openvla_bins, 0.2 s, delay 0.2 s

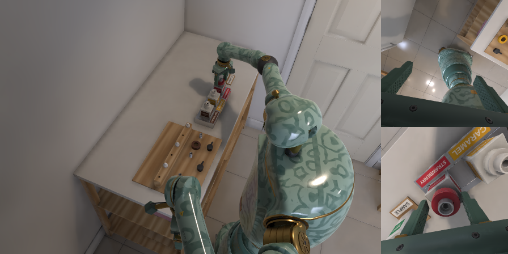R 169 -260 1731, -4 63 77, -76 48 -44, 59. L -23 288 905, -3 63 78, 15 -76 63, 110. Base. Camera 1292, 3 -63 -77

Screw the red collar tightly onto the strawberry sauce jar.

128 128 128 128 130 130 93 128 128 128 128 128 128 255 128 128 128
